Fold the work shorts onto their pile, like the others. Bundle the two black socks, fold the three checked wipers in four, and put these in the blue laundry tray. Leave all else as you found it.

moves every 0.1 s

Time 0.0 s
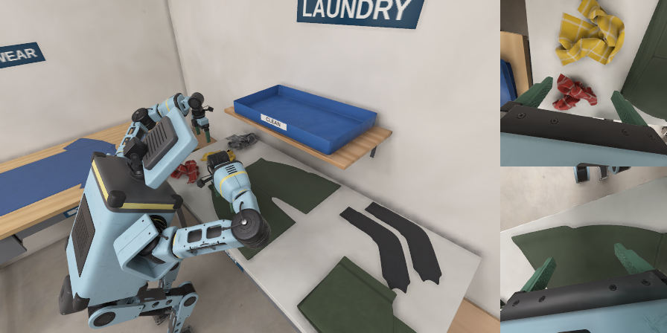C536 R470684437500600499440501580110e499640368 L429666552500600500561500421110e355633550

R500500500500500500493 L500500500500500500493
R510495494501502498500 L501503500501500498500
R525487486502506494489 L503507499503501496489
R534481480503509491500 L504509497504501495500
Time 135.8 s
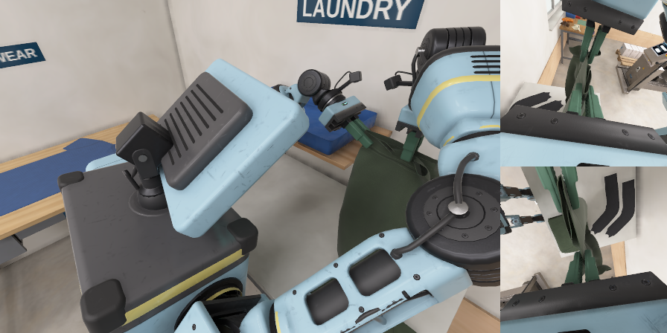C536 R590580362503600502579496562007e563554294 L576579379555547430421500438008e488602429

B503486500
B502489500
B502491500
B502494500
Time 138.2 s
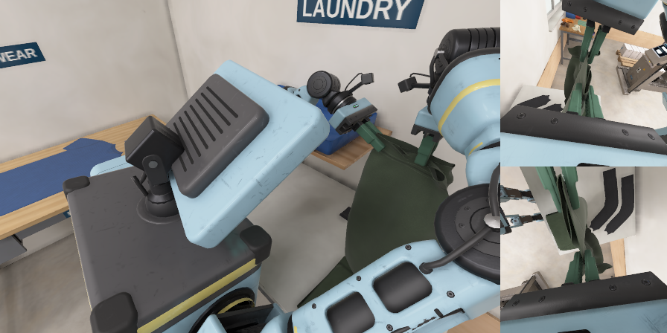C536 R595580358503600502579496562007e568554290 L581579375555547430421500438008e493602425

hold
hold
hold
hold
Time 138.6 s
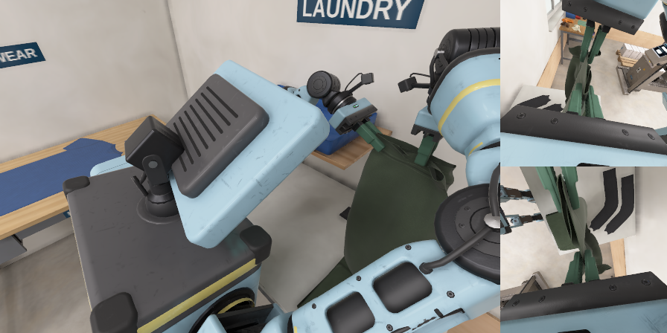C536 R595580358503600502579496562007e568554290 L581579375555547430421500438008e493602425

hold
hold
hold
hold
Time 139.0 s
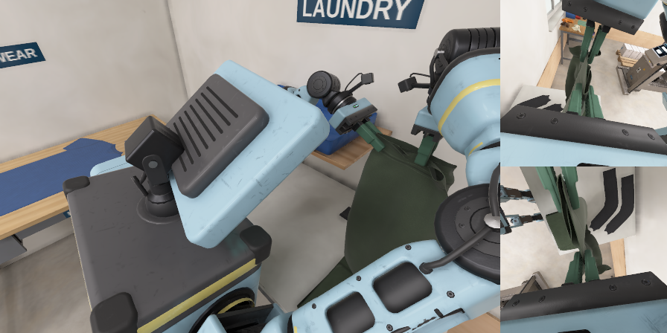C536 R595580358503600502579496562007e568554290 L581579375555547430421500438008e493602425

hold
hold
hold
hold
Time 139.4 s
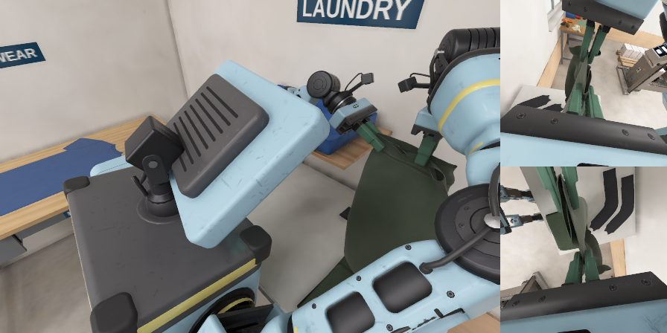C536 R595580358503600502579496562007e568554290 L581579375555547430421500438008e493602425

hold
hold
hold
hold
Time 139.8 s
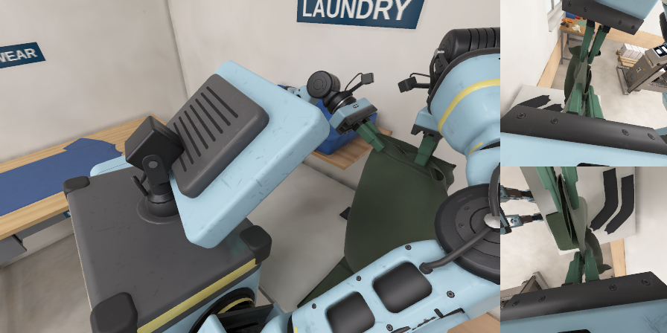C536 R595580358503600502579496562007e568554290 L581579375555547430421500438008e493602425

hold
hold
hold
hold
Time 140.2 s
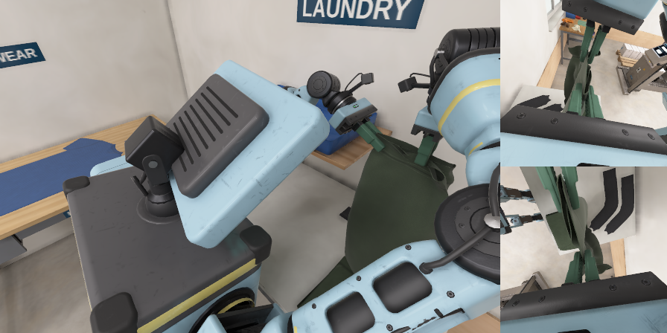C536 R595580358503600502579496562007e568554290 L581579375555547430421500438008e493602425

hold
hold
hold
hold
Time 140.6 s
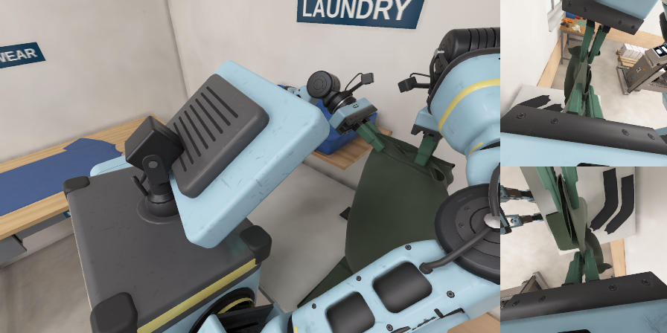C536 R595580358503600502579496562007e568554290 L581579375555547430421500438008e493602425

hold
hold
R496516496 L496516497501500499500
R491532493 L491532493502500498500
R489537490500500501500 L489537490
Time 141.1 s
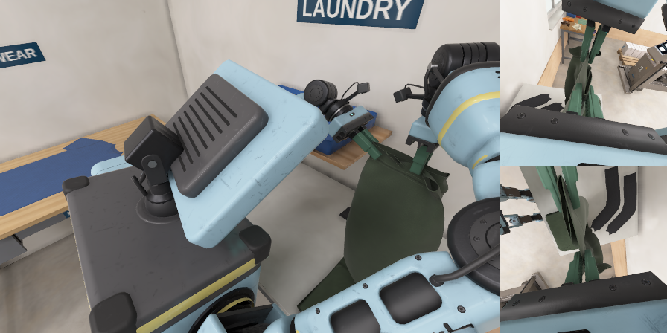C536 R593588357503600502579496562007e570556285 L580586374555547431421502438008e491608427

R487531487 L486531488
R483529484 L482530485500501499500
R480529482 L479529483
R479528481e504507476 L477528481
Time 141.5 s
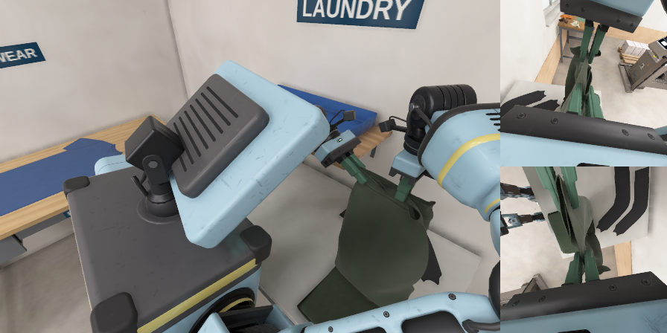C536 R586601350503600503579496562007e574561274 L572600368556546431421504438008e486621431

R478527480e502506476 L477527480
R477526479 L477526480
R477525479499500501500 L476525480
R478527479 L477527480500500501500
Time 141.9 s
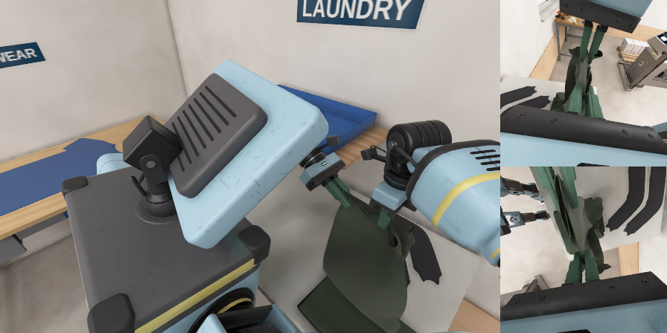C536 R577611343503600503579496562007e575565264 L563610360556546431421504438008e480631433

R479526480499500501500 L477525480
R478525480499500501500 L477524480499500501500
R477524479e500508485 L476525480
R478524479499500501500e499507484 L476524480499501501500e490516501
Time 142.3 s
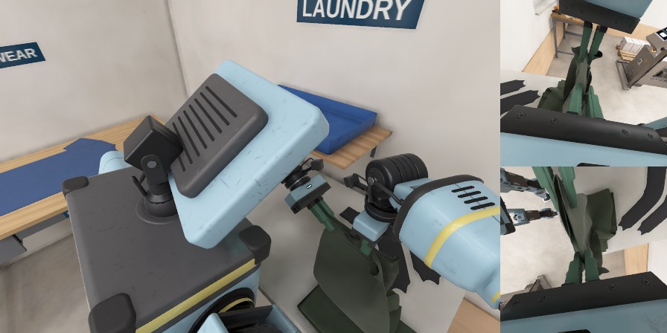C536 R565624333502600502579498562007e575569256 L552623350556547431422502438008e475640433

R477524478498500501500e500509485 L476523479499501501500e490515499
R477523478e500509486 L476522479499500501500e490517496
R479522479499500501500e500509487 L477521480e491518494
R487513487 L485513488
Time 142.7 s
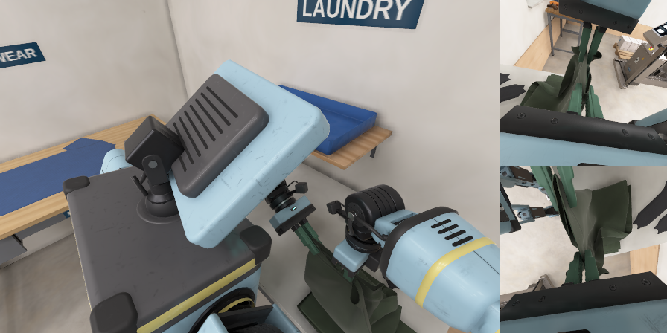C536 R555634324501600500579499562007e575573250 L542633341555547431422500438008e471647431

hold
hold
hold
hold
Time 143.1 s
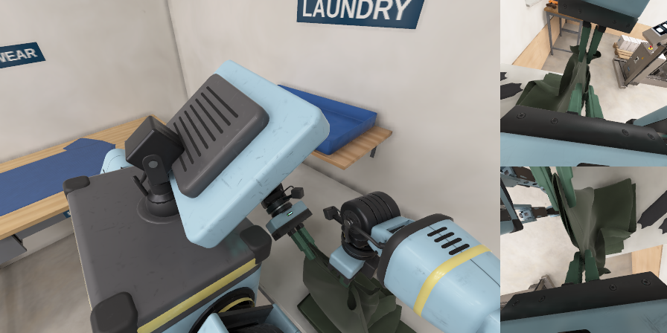C536 R554635323500600500579500562007e575574249 L540634340555546431421500438008e470648431

hold
hold
R501499500
hold
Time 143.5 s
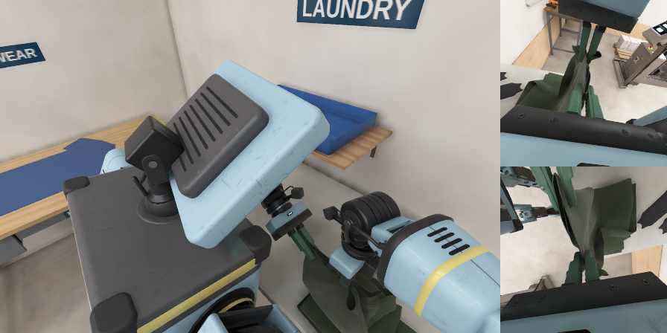C536 R554635323500600500579500562007e575574249 L540634340555547431421500438008e470648431

hold
hold
hold
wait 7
R509512507 L508512507500500501500
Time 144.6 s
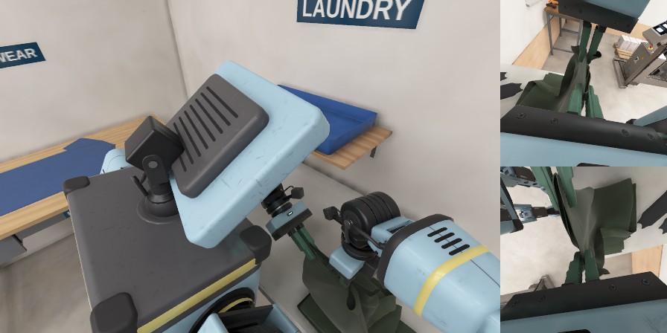C536 R554635323500600500579500562007e575574249 L540634340555547431421500438008e471648431

R517525514499500500500 L516525513
R520531517 L520530516
R519530517 L520530516
R518530515e507508516 L518530515
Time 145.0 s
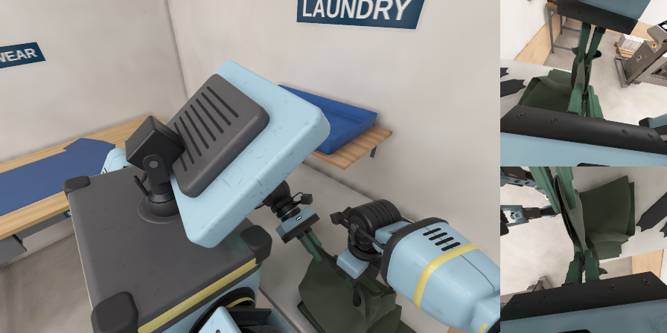C536 R561648329500600499579501562007e579579256 L548646346554547430421500438008e466652431

R518530515500500500500e506507518 L517531514
R517530515 L517531514500500500500
R517531515 L517531514
R517532515 L516532514
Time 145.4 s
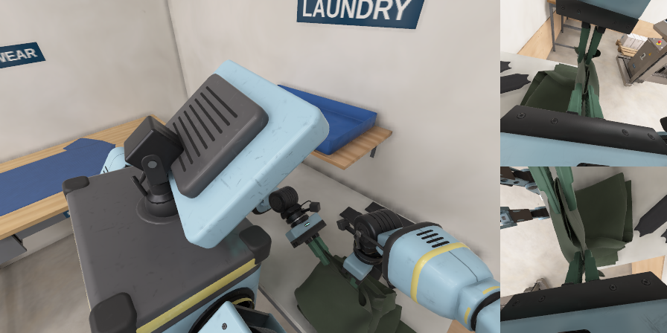C536 R567659334499600499579501562007e582583263 L554658351554547430421499439008e464655430

R516532514 L515532513
R515532513 L515532513
R515532513 L516532513
R515532513e503514518 L515533512
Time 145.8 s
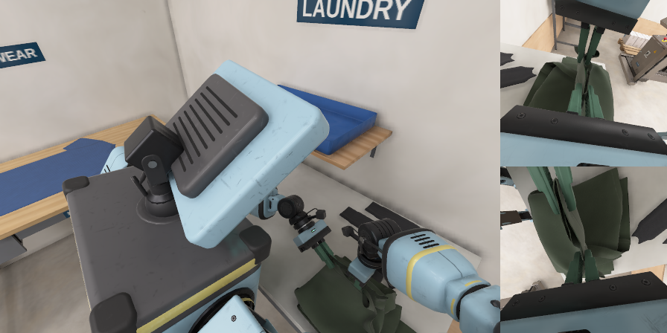C536 R575676341499600499579501562007e585590271 L562674357554547430421499439008e463659427

R515532513e503514519 L514533512
R514532513e502516518 L514532513
R512532511e502518517 L513532512
R508518507e500510510 L509518507
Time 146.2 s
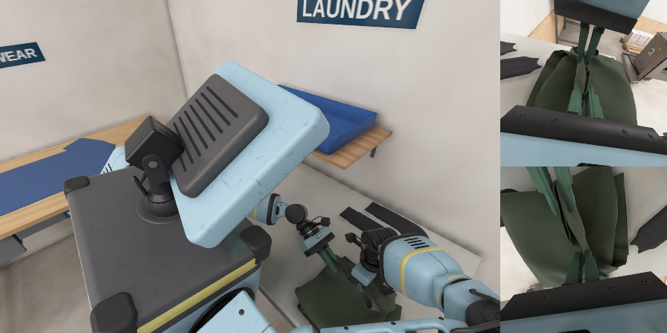C536 R582690346500600499579501562007e586597279 L568688363554547430421499439008e465662422

R503507502e500504503 L502508502
Re500499499
hold
hold
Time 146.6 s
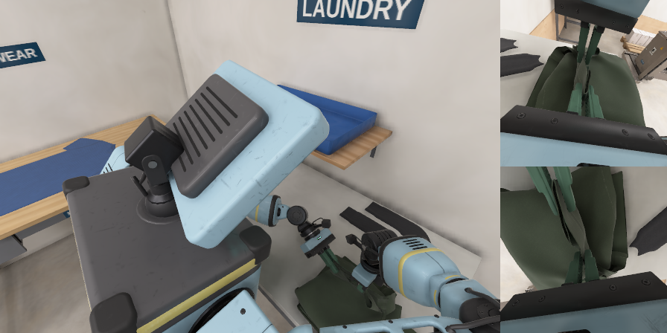C536 R582692346500600499579501562007e586598280 L569690363554547430421499439008e465662421

hold
hold
R500504499500500500515
R501507499
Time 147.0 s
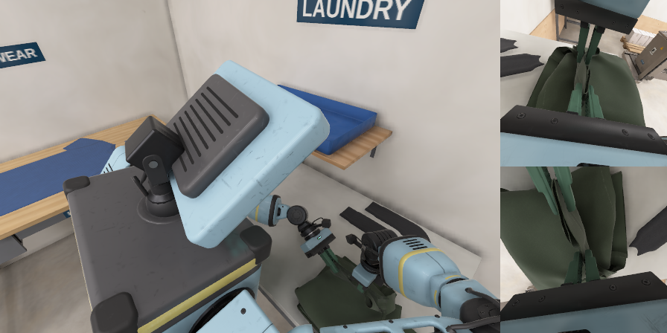C536 R582692346500600499579501562015e586598280 L569690363554547430421499439008e465662421

R503508496
R506507494
R508505492
R508504491
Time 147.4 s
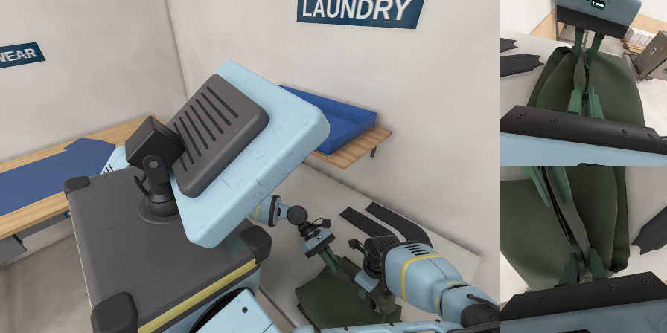C536 R585695344500600499579501562022e586600278 L569690363554547430421499439008e465662421

R508503491
R508501491
R508500491
R508501491
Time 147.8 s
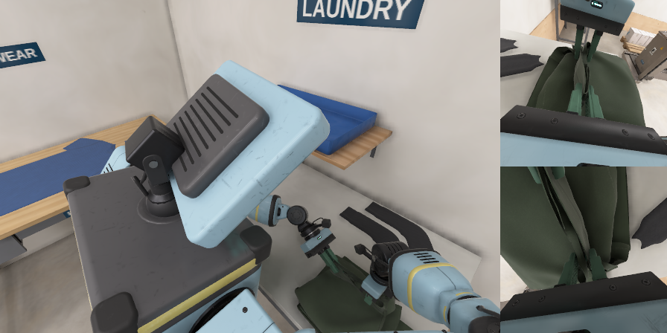C536 R588696340500600499579501562022e586600274 L569690363554547430421499439008e465662421

R509501491
R508500491
R505500495
hold
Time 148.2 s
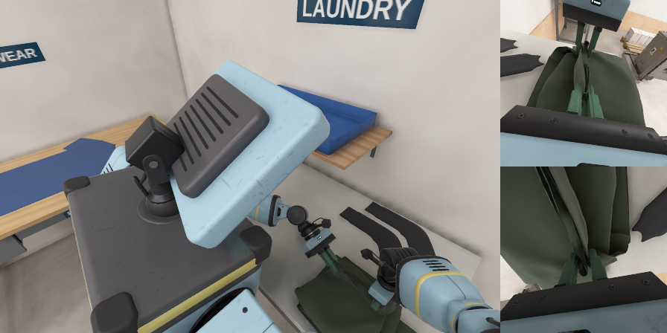C536 R591696336500600499579501562022e586601271 L569690363554547430421499439008e465662421

R500500500
hold
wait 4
R501500500
hold
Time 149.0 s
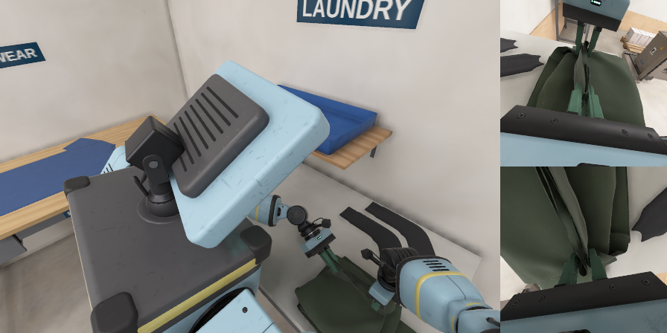C536 R591696336500600499579501562022e586601271 L569690363554547430421499439008e465662421

R500500500
hold
R501500498500500500497
R503499495
R504499495
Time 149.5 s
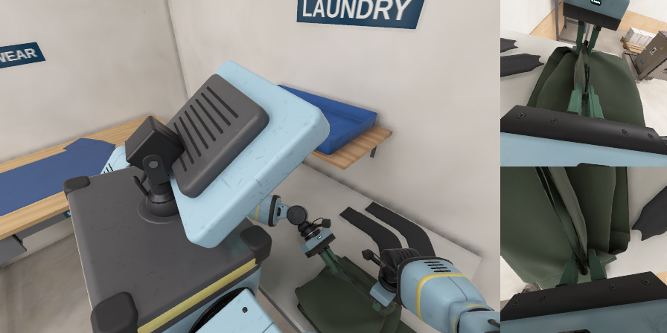C536 R592696335500600499579501562019e586601270 L569690363554547430421499439008e465662421

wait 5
R500500500500500500491
R500500500500500500491
R500500500500500500491
hold
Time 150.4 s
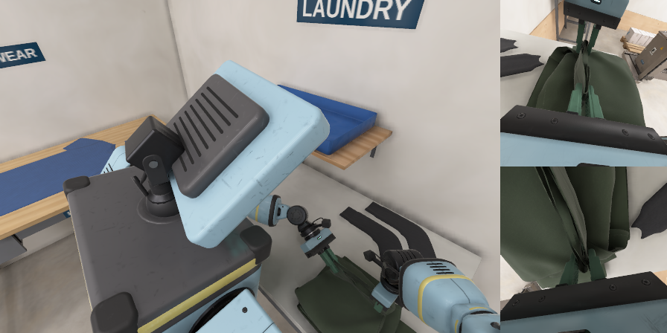C536 R592696335500600499579501562019e586601270 L569690363554547430421499439008e465662421

hold
hold
R500500500500500500495
R500500500500500500495
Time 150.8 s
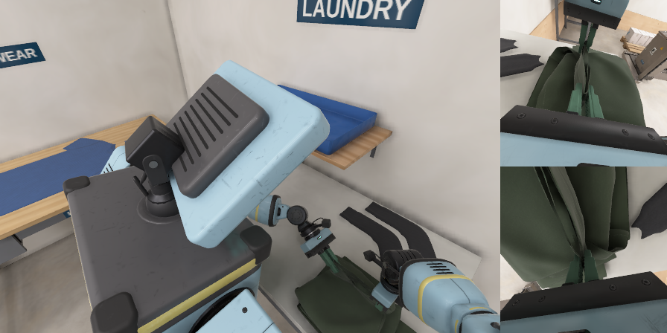C536 R592696335500600499579501562006e586601270 L569690363554547430421499439008e465662421

hold
hold
hold
R500500500500500500490
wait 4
R491482492 L492483493
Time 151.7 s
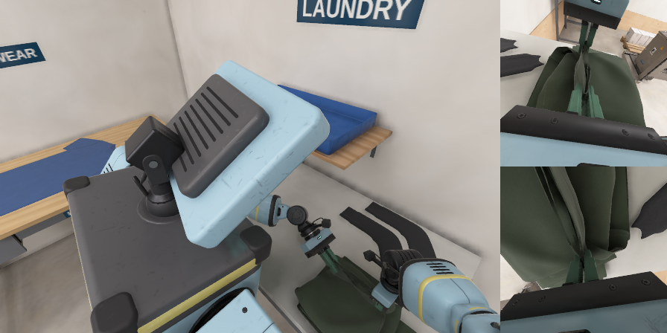C536 R592696335500600499579501562005e586601270 L569690363554547430421499439008e465662421

R483464486 L483467487
R481457485 L481460485
R482458485500500501500 L483461487500500500500
R485458488 L487461490
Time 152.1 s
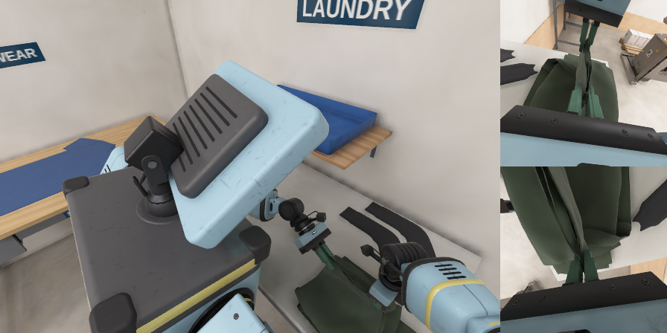C536 R585679329500600500579500562005e583594258 L561674358554548431421500438008e463659427

R488458491 L490460491
R490458492e493484485 L491460493
R492457494e493483488 L493460495
R494458496500500500500e493484490 L495460497
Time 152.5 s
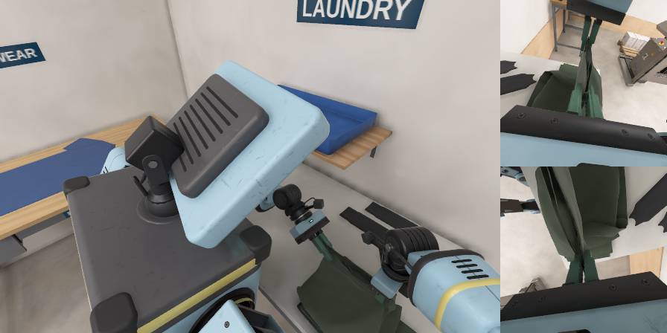C536 R580660326500600500579500562005e580587251 L558657355554547431421500438008e465653431

R496458498 L497460498500500499500
R499458500 L499460500
R502458502 L502460502
R505457505 L506459505
